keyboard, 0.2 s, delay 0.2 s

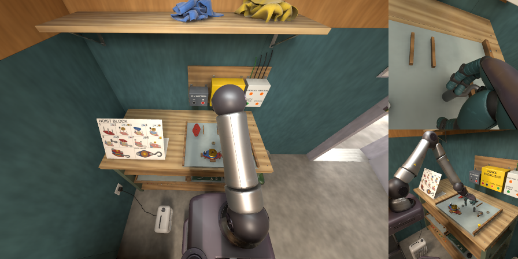R 241 763 531, -13 99 5, 48 2 88, 43, tips 15 16 125, 23 74 126, 6 74 126, -10 40 66, -22 40 59. Base. Camera 865, 0 78 63, 100 0 0

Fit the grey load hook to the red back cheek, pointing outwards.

> d2 f2 w1 e1 x11 thumb 0 7 -1 index 0 -1 0 middle 0 -1 0
